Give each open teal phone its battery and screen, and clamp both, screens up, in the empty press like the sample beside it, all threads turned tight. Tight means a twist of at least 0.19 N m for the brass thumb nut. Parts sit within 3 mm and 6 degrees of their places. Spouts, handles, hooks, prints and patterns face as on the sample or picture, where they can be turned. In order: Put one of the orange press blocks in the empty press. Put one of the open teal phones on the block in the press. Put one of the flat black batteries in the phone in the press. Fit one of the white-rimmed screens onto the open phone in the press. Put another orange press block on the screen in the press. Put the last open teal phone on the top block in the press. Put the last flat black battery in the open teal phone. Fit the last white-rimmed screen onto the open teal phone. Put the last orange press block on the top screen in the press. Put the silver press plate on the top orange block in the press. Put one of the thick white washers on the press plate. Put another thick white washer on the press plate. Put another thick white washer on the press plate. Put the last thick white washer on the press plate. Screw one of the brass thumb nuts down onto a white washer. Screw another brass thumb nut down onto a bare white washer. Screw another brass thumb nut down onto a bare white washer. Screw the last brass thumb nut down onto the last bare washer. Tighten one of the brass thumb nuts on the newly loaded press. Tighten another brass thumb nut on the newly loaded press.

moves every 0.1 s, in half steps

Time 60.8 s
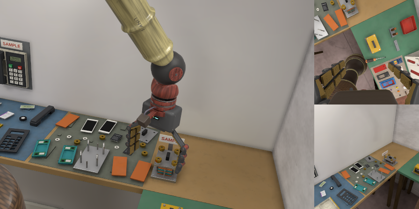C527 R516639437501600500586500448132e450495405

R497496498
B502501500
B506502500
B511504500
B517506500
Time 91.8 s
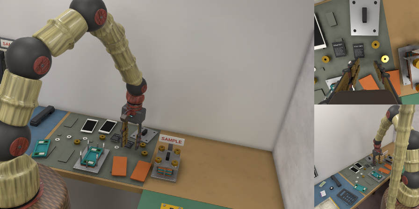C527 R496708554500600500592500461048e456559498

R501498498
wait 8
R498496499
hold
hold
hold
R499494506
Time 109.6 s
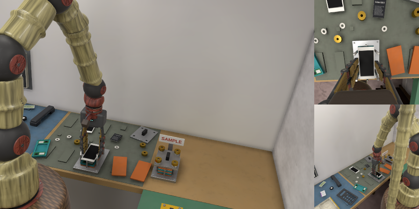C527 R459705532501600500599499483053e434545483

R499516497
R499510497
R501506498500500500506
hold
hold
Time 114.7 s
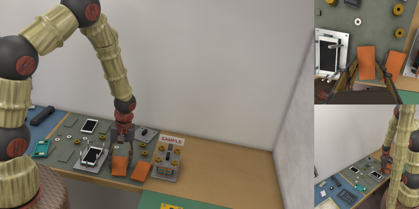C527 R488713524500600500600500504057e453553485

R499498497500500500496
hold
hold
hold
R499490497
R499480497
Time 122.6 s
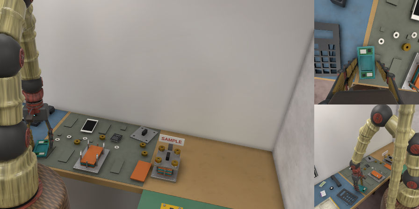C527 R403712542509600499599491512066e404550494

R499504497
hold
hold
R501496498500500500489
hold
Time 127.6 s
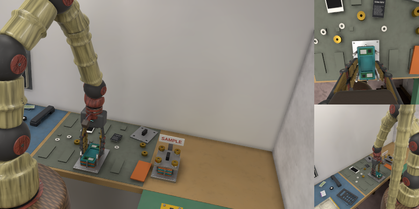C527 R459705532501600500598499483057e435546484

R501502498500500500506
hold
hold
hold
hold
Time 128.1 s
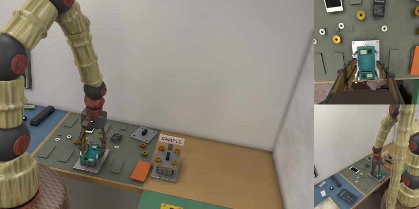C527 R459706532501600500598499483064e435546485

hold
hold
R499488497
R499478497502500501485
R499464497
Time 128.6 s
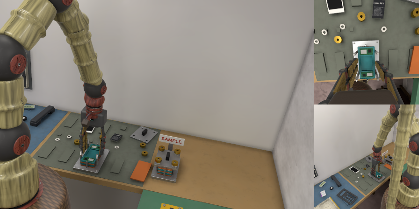C527 R459703532500600500598500483056e435545483

R501452498500500500500
R504450505
R507456511
R514472527500502500500
R522484544500504500500
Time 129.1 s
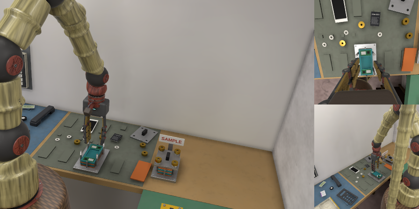C527 R461693536501600500598499482048e432541478

R531494561500506500500
R538498575500506500500
R543500587500508500500
R546504594502508501500
R545518591503508499500
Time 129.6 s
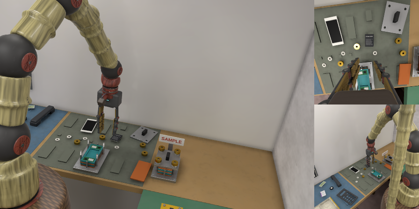C527 R471694559500600500597500475048e439548492

R541532582503506499500
R532544567501506498500
R525546551
R517536534503504499500
R510522518
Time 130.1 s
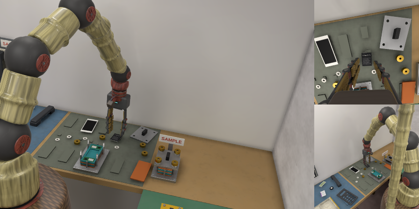C527 R478705574500600500596500471048e446560507

R506506506
R501500498
hold
hold
hold
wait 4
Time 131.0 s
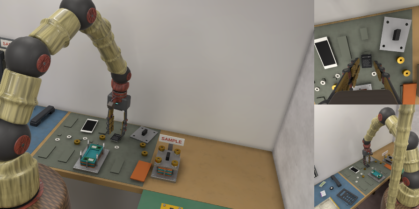C527 R479706575501600500596500471048e446562508

R501502498
R501508498
R499516497
R499522497
R499520497
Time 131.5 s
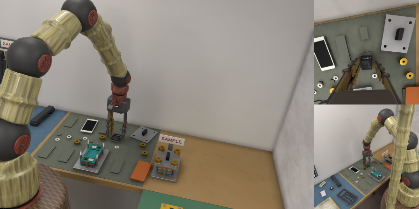C527 R479710575500600500596500471048e447564509

R501512498
R501502498
hold
R500496496500500500489
hold
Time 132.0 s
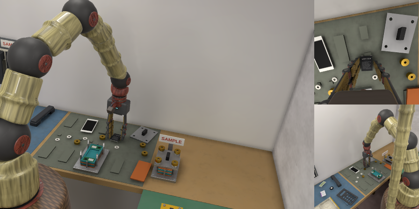C527 R479712574501600500596500471048e447565510

R501498498
hold
hold
hold
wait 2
R500490496500500500497
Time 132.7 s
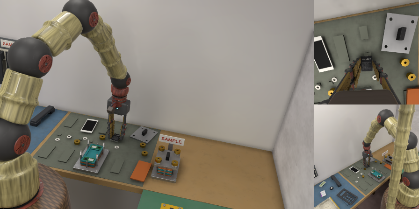C527 R479712575501600500596500471039e447565510

R498478492
R493462481500498500500
R487446468
R478434449500496500500
R470428435500496500500
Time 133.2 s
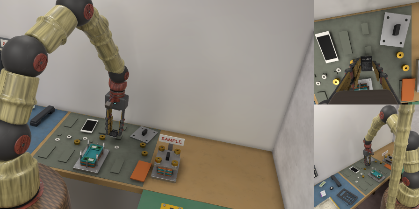C527 R476702569501600500596499473039e444556502

R463436419500494500500
R459452407499492502500
R456472400499492502500
R456486403497494501500
R460498412497494501500
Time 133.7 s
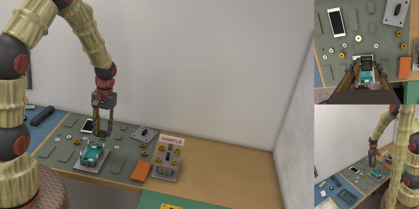C527 R465691545501600501598499478039e434543483

R468508426497494501500
R476522443499496502500
R483532459499498502500
R491528476
R496520488
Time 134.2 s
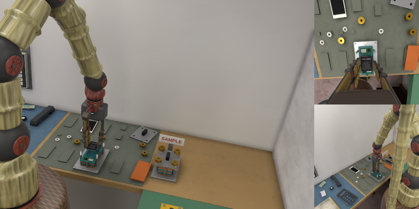C527 R459697532501600501598499482039e432542479

hold
R500500496
R501496498500498500500
hold
R501496498500500500500
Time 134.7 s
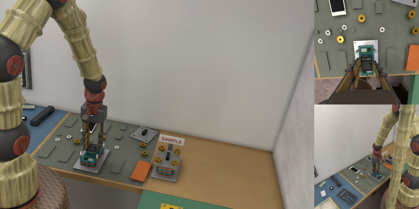C527 R459699532500600500598500482039e433543480

hold
hold
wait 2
R501498498
R501500498500498500500
R501504498
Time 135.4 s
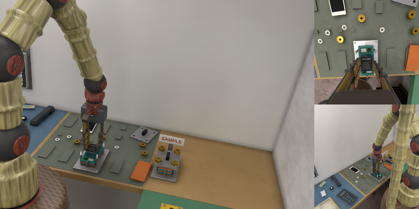C527 R459699532501600500599499483039e433543480

R501506498
R501510498
R500512496
R500514496
R499510497
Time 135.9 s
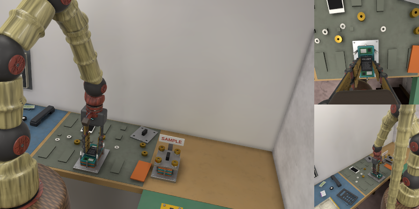C527 R459703532500600500599499483039e434544482

R501506498
R501502498500500500506
hold
hold
hold
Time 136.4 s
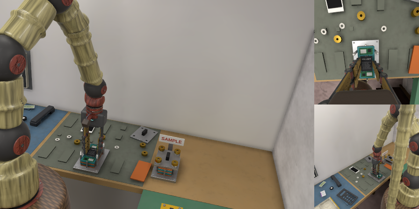C527 R459704532500600500599499483040e435545483

hold
hold
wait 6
R499490497
R501480498502500501520
R499462506
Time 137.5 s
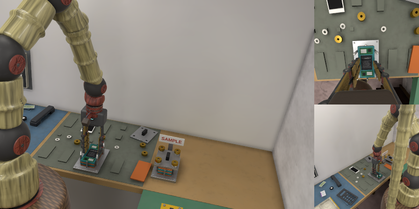C527 R459702532500600500599500483045e434544482

R496450514500500500500
R492448533
R489458549500498500500
R486474569
R483486586500498500500
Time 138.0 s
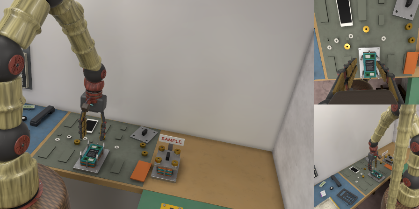C527 R456692543501600500599499484065e430542481

R477494599500498500500
R476496605502496501500
R475498606502496501500
R476498607
R476502607502498501500
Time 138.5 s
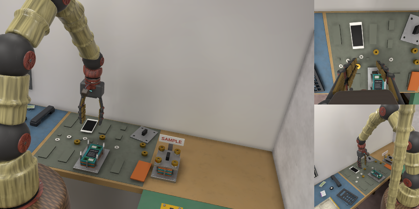C527 R450691571501600499599499486065e429549499

R478510601502496501500
R480526591
R483540577504498500500
R489550556504498500500
R493550538
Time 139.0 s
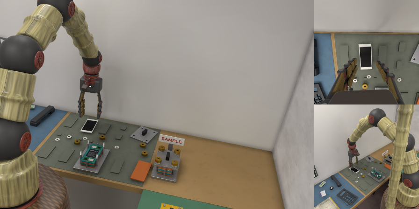C527 R445700594501600499599499489065e429562516

R496540518
R499524506
R501508498
hold
R501496498
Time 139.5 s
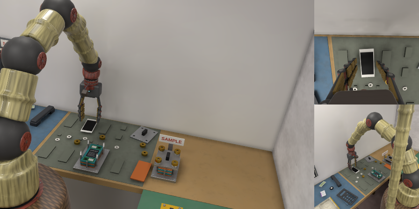C527 R444706597500600500599500489065e429567520

hold
hold
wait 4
R499502497
R499508497
R499516497
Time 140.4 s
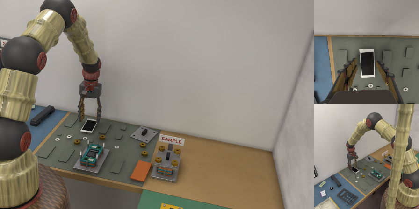C527 R444708597500600500599500489065e429568520

R501520498
R502518497
R502512497
hold
R499498497
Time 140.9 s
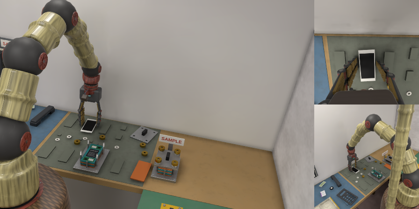C527 R444712597500600500599500489065e429570522

R499496497500500500487
hold
hold
hold
R501496498
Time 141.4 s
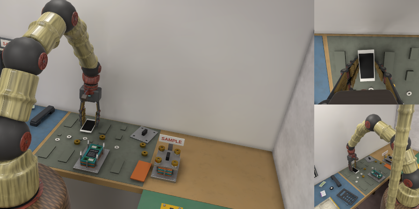C527 R444712597500600500599500489054e429570522

hold
R501496498500500500497
hold
hold
R500490496
R501480491
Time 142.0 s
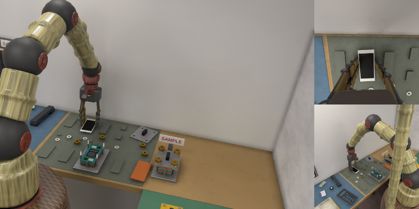C527 R444712597500600500599500489053e429570522

R505462480
R508446465
R512436446
R515436429500502500500
R521450412500504500500
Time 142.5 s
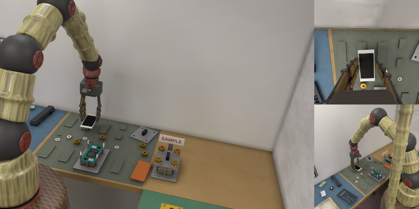C527 R446699587501600501599500488053e429558511

R524466400
R525482394497504501500
R527492390497504501500
R527498387497504501500
R526498389498504499500
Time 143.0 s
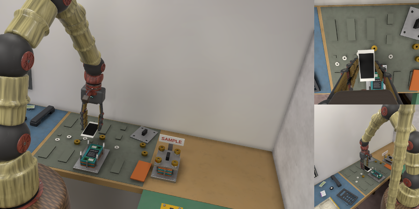C527 R453695560500600501599500485053e431547493

R524498395
R523498406498502499500
R519498423
R515498441499502502500
R511498460
